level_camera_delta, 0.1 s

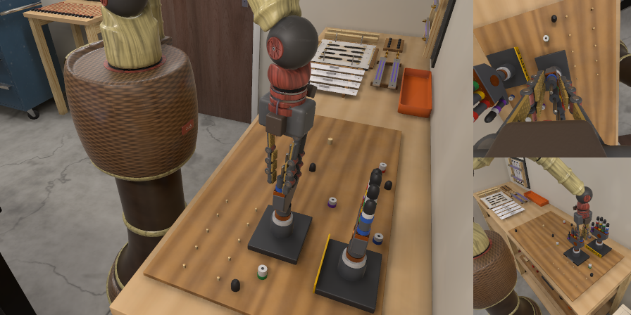R 89 469 580, 0 100 0, -82 0 57, 29. Base. Camera 693, 0 58 81, 100 0 0

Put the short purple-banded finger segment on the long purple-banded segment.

R501483500 B500500500
